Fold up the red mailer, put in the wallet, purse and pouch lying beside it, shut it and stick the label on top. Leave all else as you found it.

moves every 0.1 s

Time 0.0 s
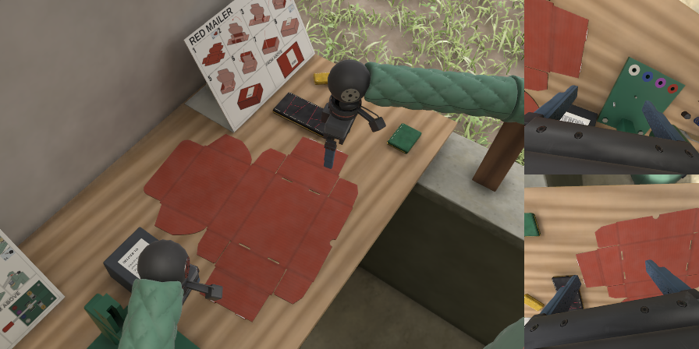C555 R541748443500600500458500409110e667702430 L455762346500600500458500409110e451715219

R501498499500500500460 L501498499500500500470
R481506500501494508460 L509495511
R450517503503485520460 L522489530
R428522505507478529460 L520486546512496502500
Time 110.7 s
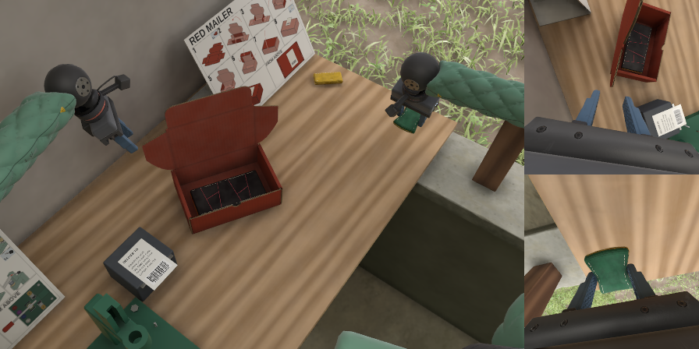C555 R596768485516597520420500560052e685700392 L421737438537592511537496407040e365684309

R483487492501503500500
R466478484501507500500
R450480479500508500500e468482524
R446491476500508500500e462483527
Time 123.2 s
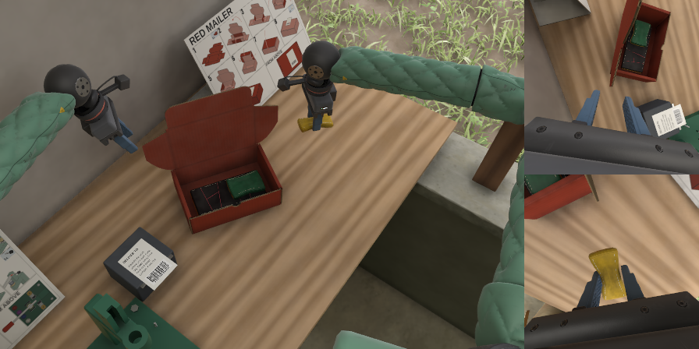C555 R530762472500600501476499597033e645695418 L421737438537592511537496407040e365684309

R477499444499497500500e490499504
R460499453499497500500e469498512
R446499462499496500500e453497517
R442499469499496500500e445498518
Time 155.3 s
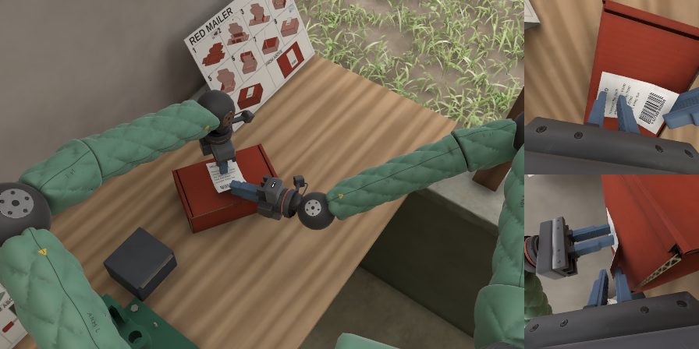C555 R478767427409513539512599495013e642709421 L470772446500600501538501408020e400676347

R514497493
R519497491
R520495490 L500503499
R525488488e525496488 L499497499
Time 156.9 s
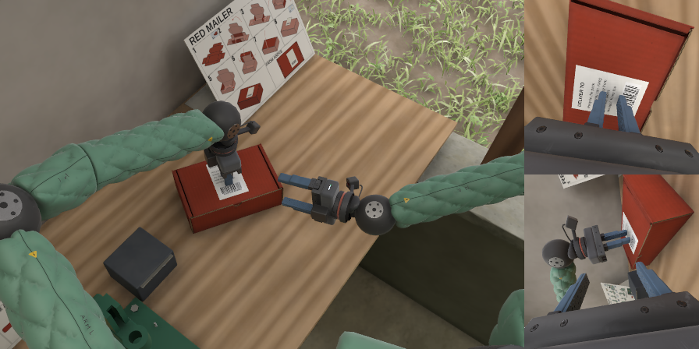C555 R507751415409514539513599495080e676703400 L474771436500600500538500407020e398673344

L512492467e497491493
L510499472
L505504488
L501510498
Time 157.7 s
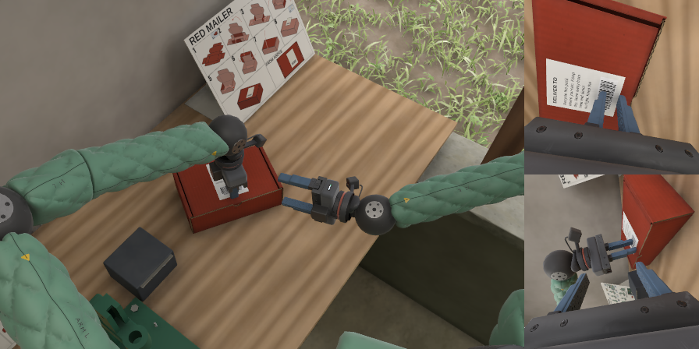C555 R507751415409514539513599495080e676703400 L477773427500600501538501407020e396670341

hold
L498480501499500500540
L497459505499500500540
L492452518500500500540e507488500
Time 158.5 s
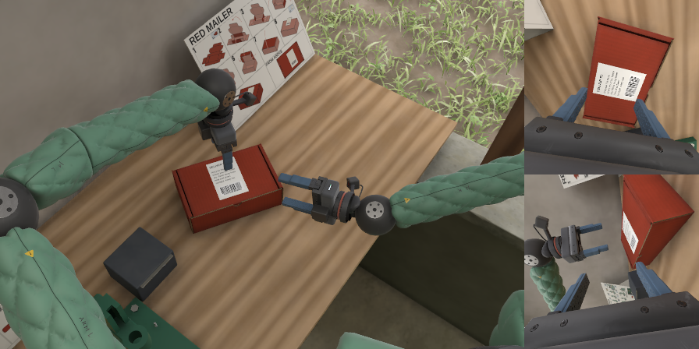C555 R507751415409514539513599495080e676703400 L471753445500600499538499407080e400666343

L480483545e520514523
L487488527501500500500
hold
hold
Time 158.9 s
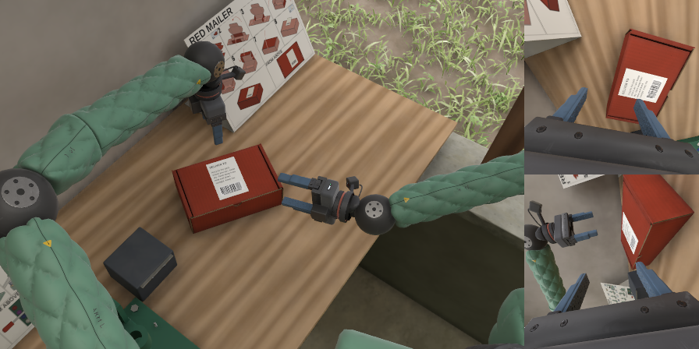C555 R507751415409514539513599495080e676703400 L465749458500600499538499407080e405669347

hold
hold
hold
hold
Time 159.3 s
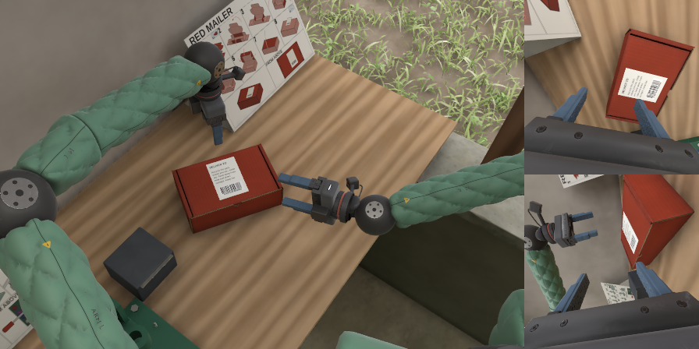C555 R507751415409514539513599495080e676703400 L465749457500600500538500407080e405669347

hold
hold
hold
hold
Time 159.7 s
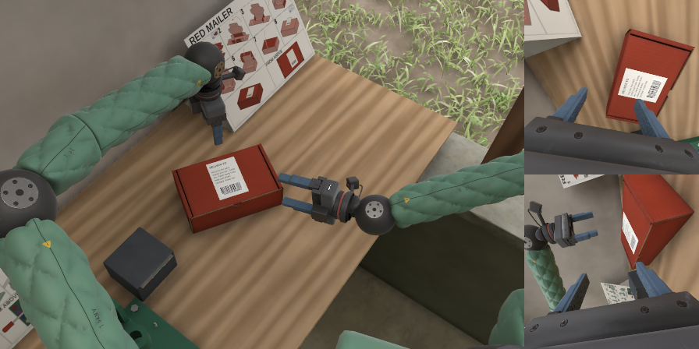C555 R507751415409514539513599495080e676703400 L465749457500600500538500407080e405669347

hold
hold
hold
hold
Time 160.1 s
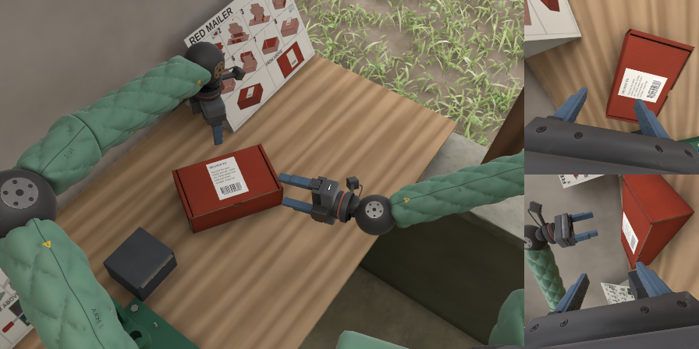C555 R507751415409514539513599495080e676703400 L465749457500600500538500407080e405669347

done
